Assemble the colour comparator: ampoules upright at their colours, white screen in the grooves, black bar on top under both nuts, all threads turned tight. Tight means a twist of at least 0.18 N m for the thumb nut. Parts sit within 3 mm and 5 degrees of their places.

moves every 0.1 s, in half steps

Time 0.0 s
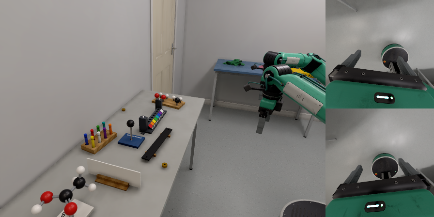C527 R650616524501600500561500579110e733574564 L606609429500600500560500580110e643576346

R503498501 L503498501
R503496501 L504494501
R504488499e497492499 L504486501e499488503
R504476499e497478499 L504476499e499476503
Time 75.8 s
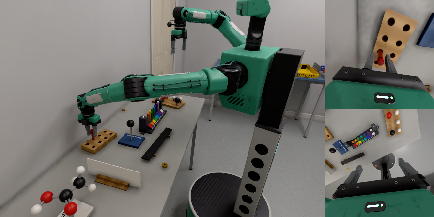C527 R528564577501600500560500580110e600519635 L405666491501600501595499468032e477574443

L504496501
L502496499500500500480
hold
hold
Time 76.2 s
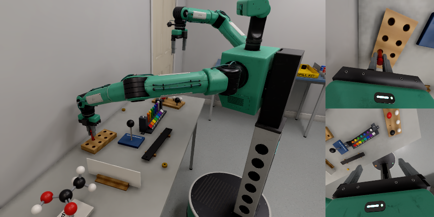C527 R528564577501600500560500580110e600519635 L405666491501600501595499468016e477574443

hold
L504492501
L504470501e498482505
L505442502
L515420507
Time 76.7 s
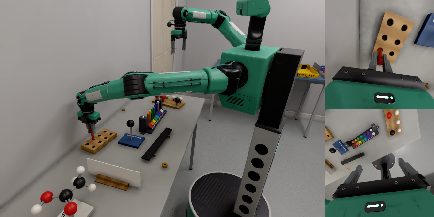C527 R528564577501600500560500580110e600518635 L405660491501600501595500468016e477570442

L532412514
L559424530
L586448547e512464473
L600464557e509470482
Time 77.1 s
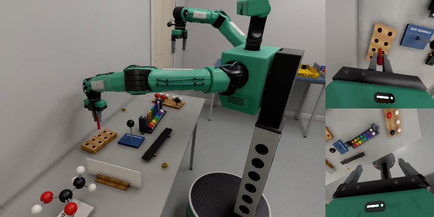C527 R528564577501600500560500580110e600519635 L416645498500600501595500468016e480562434

L604468557e508474487
L605470559500500500500
L605470559
L604470557
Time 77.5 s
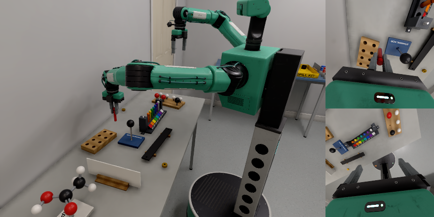C527 R528564577501600500560500580110e600519635 L438639510500600501595500468016e482557431

L604470557e497482516
L605470559e496474525
L605472559
L605478559
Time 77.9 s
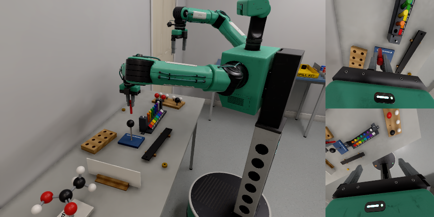C527 R528564577501600500560500580110e600519635 L460633523500600501595500468016e481553435

L600490557
L581524544e488494551
L557554531
L531562517
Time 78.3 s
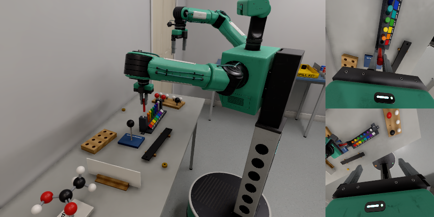C527 R528564577501600500560500580110e600519635 L477637532500600500595500468016e479552444

L513554506
L504530501
hold
hold
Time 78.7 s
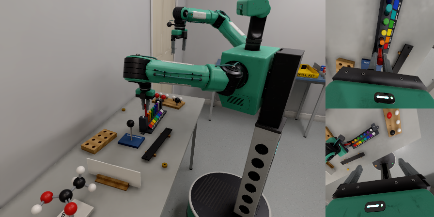C527 R528564577501600500560500580110e600519635 L478645533501600501595499468016e478555446

L503498501
L503502501
L504514499
L505528496
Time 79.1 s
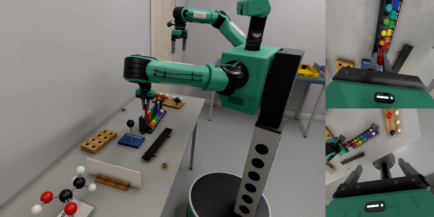C527 R528564577501600500560500580110e600519635 L478646533501600501595499468016e478556446

L505530496
L504524499
L504522499
L502522499e497506516
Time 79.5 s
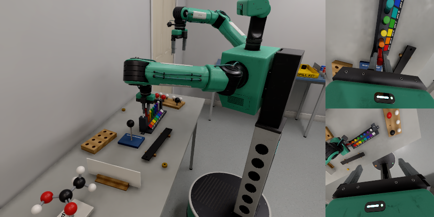C527 R528564577501600500560500580110e600519635 L479653533501600501595499468016e477559447

L502522499
L503522501
L504524501
L503524501
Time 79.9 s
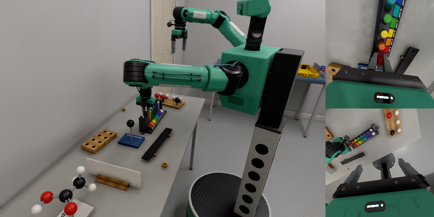C527 R528564577501600500560500580110e600519635 L479657533501600501595499468016e477560449

L502530499
L502532499
L503520501
L503506501
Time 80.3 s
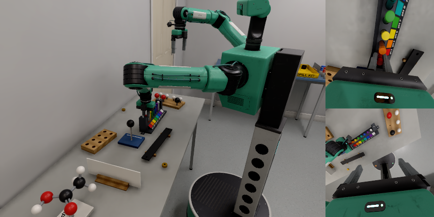C527 R528564577501600500560500580110e600519635 L478664533501600501595499468016e476564451

hold
hold
L502498499500500500516
hold
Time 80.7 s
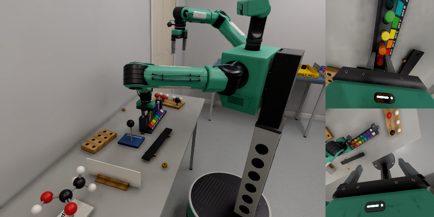C527 R528564577501600500560500580110e600519635 L479664533501600501595499468026e476564451

hold
hold
L504494501
L504470499
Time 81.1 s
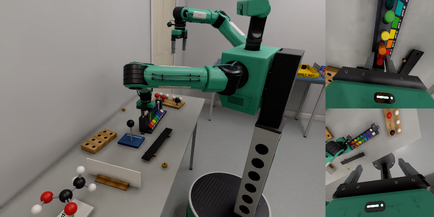C527 R528564577501600500560500580110e600519635 L479664532501600501595499468032e476564450

L501442496501498502500e506470485
L499418477501490502500
L494412453498482501500
L485428420497470499500
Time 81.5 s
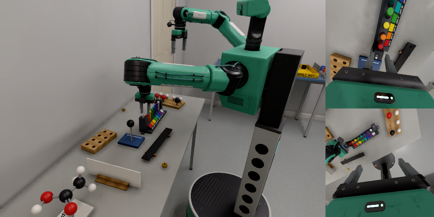C527 R528564577501600499560500580110e600519635 L477647526500600501597500477032e479557441

L483454396499460498500
L479470384500454500500e545528379
L478478381500452500500
L478488381498452501500
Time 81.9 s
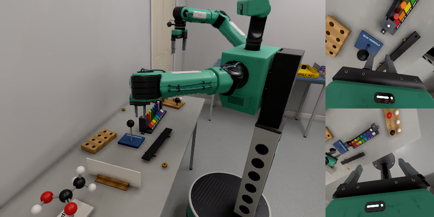C527 R528564577501600500560500580110e600518635 L472641501500600501599499512032e489561415

L479496383498452501500
L479504383498452501500
L478510381498454501500
L478514381497454499500
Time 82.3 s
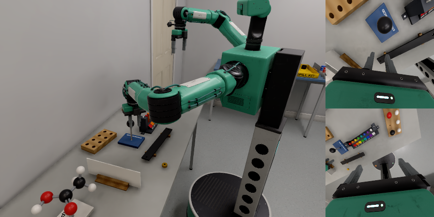C527 R528564577501600499560500580110e600519635 L467643475500600500589500545032e505570394

L478514381500452500500
L479512383500452500500e574536445
L479512383498454501500e570538453
L479514383498454501500e567536460
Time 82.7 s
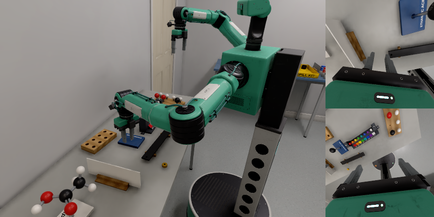C527 R528564577501600500560500580110e600519635 L462646449500600500568500573032e522578381

L479514383498454501500e557528470
L479512383498452501500e551524476
L481512388498456501500e544520481
L484510410498464501500
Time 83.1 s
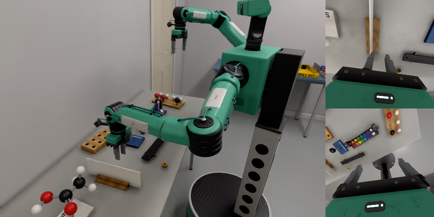C527 R528564577501600500560500580110e600519635 L457649425501600500540500592032e534584375

L491506436498474501500
L495500468
L501498491500496500500
hold
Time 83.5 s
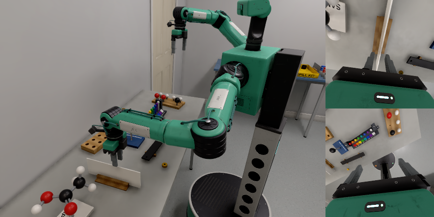C527 R528564577501600500560500580110e600519635 L456650419501600500531500595032e537585374

hold
hold
hold
L502526499
L500554500501502502500e492498503
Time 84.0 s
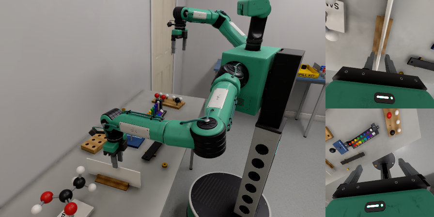C527 R528564577501600500560500580110e600519635 L456652419501600500531500595032e537584374

L502558499e487502506
L502544499
L502524499
L503506501
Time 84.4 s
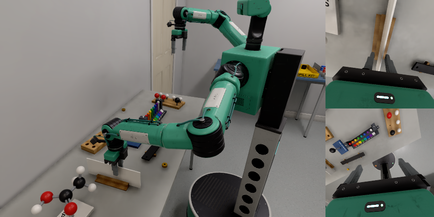C527 R528564577501600500560500580110e600519635 L456663418500600500532500595032e535584375

hold
hold
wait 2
L504498501500500500468
hold
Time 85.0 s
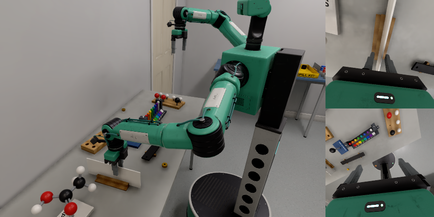C527 R528564577501600500560500580110e600519635 L456663418500600500532500595029e535584375

hold
hold
hold
hold
L502482499
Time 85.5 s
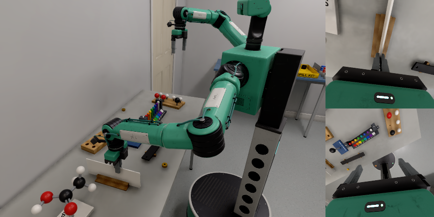C527 R528564577501600500560500580110e600519635 L456663418500600500532500595003e535584375

L503456501
L504430511500504500500
L508410529498510501500e498502501
L513412557498518501500e487498505
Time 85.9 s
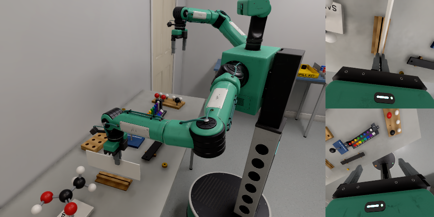C527 R528564577501600500560500580110e600519635 L456652420500600500534500594003e537584374

L519430585500528500500e467490514
L521446605500534500500e450478521
L521450611500536500500e443476526
L524452612502536499500
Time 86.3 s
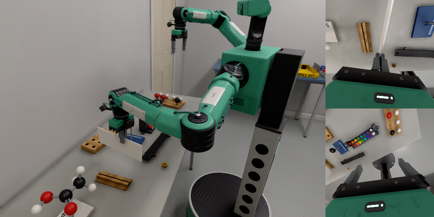C527 R528564577501600500560500580110e600519635 L460637442500600499556501583003e528581378

L523454610502536499500
L523454610500538500500
L524454612500538500500
L524458614502538499500
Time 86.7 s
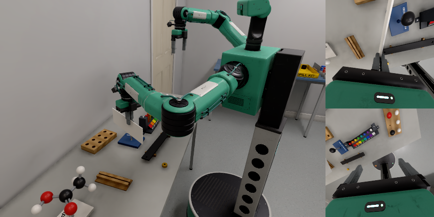C527 R528564577501600500560500580110e600519635 L465628466500600499577501564003e513573387

L523466615503538501500
L523478617503538501500e427448578
L524492619500538500500
L524502619500538500500
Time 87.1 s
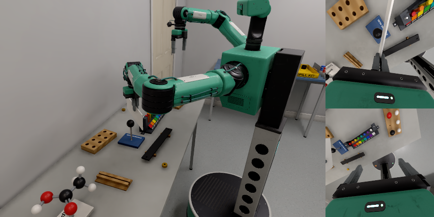C527 R528564577501600500560500580110e600519635 L469623491500600499592500539003e498563403

L526510618502540499500
L526510618502540499500
L524508619503540501500e448468613
L524508619503538501500
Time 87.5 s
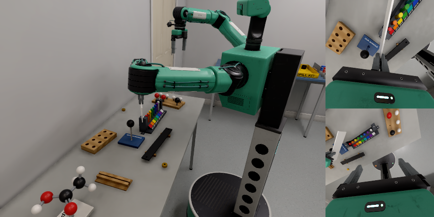C527 R528564577501600500560500580110e600519635 L473626513501600499599500514003e485556425

L524508619501538502500
L524510619500540500500
L523508617502540499500e476494622
L521506603502534499500
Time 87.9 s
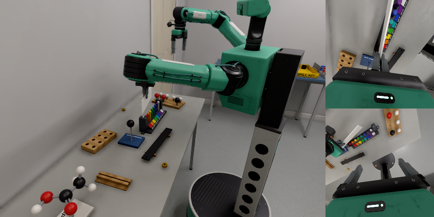C527 R528564577501600500560500580110e600519635 L478628539501600499599499484003e477553451

L518504578503526501500
L512502547503516501500
L505498520
hold
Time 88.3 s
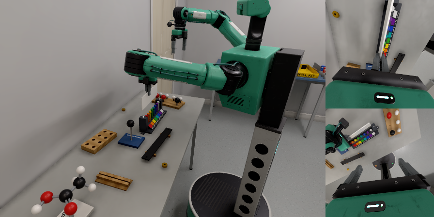C527 R528564577501600500560500580110e600518635 L481630554500600500595500468003e476554463

hold
hold
L501518497
L501536496
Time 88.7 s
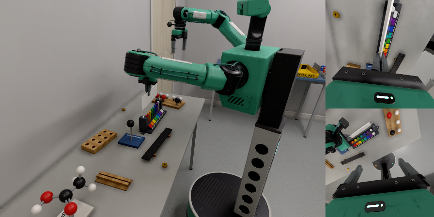C527 R528564577501600500560500580110e600518635 L480631554500600500595500468003e476554463

L501540496497500499500
L501534497e498512513
L502528499
L502520499
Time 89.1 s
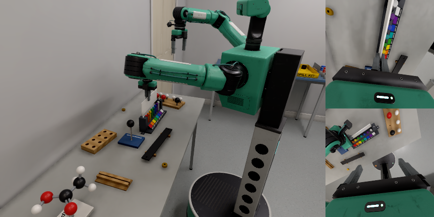C527 R528564577501600500560500580110e600519635 L480639553501600499595499468003e476557464

hold
L502502499
hold
hold
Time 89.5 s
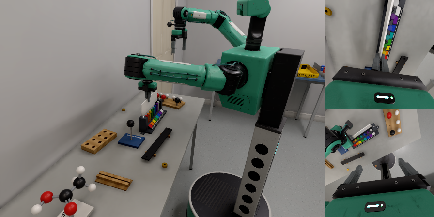C527 R528564577501600500560500580110e600519635 L480641553501600499595499468003e476558464

L502520499
L502544499
L502558499
L502560499
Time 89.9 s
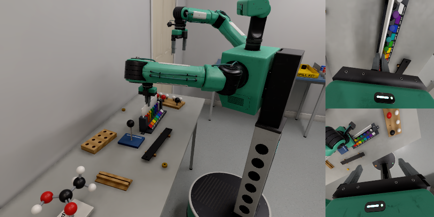C527 R528564577501600500560500580110e600519635 L480650553501600499595499468004e475563466

L502558499e498524513
L502552499
L500538500501500502500
L500524500
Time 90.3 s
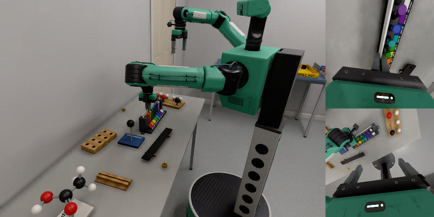C527 R528564577501600500560500580110e600519635 L480661553501600500595499468004e475568468

L500510500
hold
hold
L500500500500500500510
L500500500500500500506
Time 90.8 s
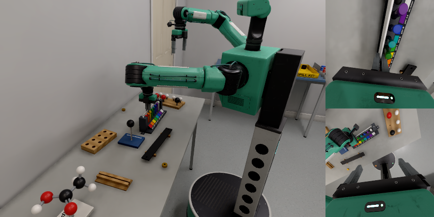C527 R528564577501600500560500580110e600519635 L480661553501600500595499468007e475568468

hold
hold
L506480500
L508450499500502500500
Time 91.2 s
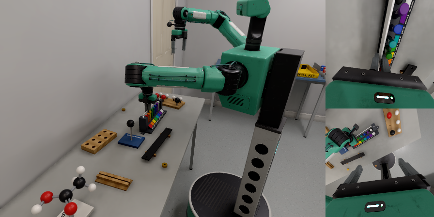C527 R528564577501600500560500580110e600519635 L480661553501600500595499468009e475568468

L523434499500514500500
L550442498500534500500e502470499
L583464497500556500500e502478512
L609488496501576502500e502490525
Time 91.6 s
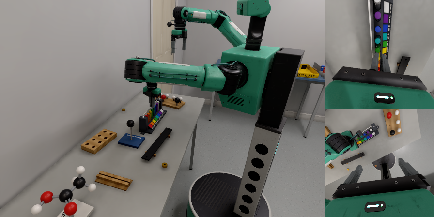C527 R528564577501600500560500580110e600518635 L490649553501600500584499446009e475562467

L611504496501576502500e501500527
L592506496500562500500e502502529
L558504497499540498500e501502523
L525500498500518500500
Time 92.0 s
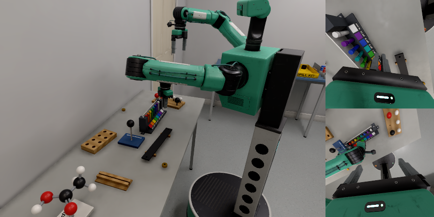C527 R528564577501600499560500580110e600519635 L509650552500600500552500415009e475561472

L508500499500504500500
hold
L502498499
hold
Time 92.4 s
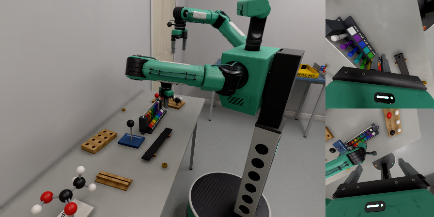C527 R528564577501600500560500580110e600519635 L509651552500600500550500414009e475561472

B500500501
B501499509
B503497521
B505495535
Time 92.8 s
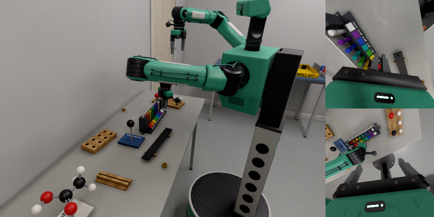C527 R526564575501600499558500581110e596519635 L508650549500600500553500415009e476561468

B506493547
B507492557
B508491565
B509491570
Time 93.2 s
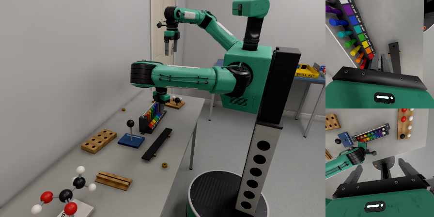C527 R514564560501600500542500591110e575519632 L501650531500600500568500427009e484561449

B510490574
B510490576
B510490575
B509491570
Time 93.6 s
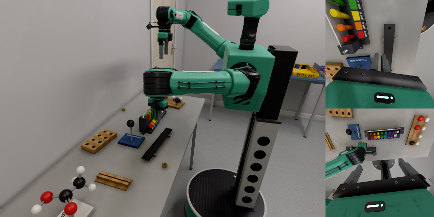C527 R503564539501600500520500598110e547519624 L497651508500600500583500444009e499561424

B508492563
B507493554
B506494544
B504495531
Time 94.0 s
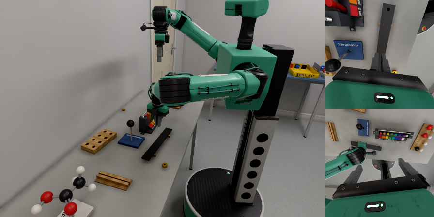C527 R499564525501600500506500600110e528519613 L498650494500600501590500456009e513561409

B502497519
hold
hold
hold
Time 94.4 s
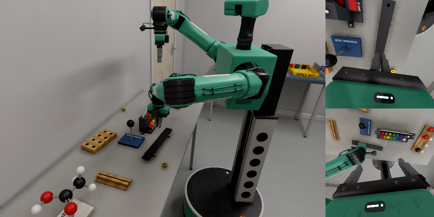C527 R499564522501600500503500600110e524519611 L498650491500600500591500459009e517561406

hold
R481484519 L504520501500500500540
R458468538 L506546500500500500540
R435452556 L504574499500500500540
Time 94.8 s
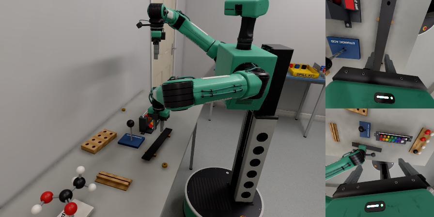C527 R492560527501600500503500600110e525519613 L499657491500600500591500459040e516564406

R422444567 L502590499500500500529e486550522
R415440572 L503590501
R418440568e504492499 L503578501
R435450556e511476490 L504558499
